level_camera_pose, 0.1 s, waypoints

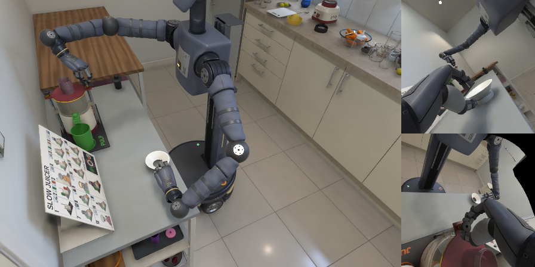R -523 691 1056, 3 100 -5, 95 -4 -31, 18, tips 14 28 124, 23 61 126, 7 63 125, -10 43 55, -22 42 51. L -129 915 708, -36 59 72, 26 81 -53, 30, tips 15 -24 124, 23 -69 126, 6 -69 125, -10 -40 66, -21 -39 60. Base. Camera 1718, 3 69 72, 100 -4 0
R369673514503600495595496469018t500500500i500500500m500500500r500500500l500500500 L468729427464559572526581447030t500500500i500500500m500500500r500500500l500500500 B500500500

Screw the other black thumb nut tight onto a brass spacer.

R369673514503600495595496469003t502517495i499486494m500494498 Lt500500499r499500500l500500501
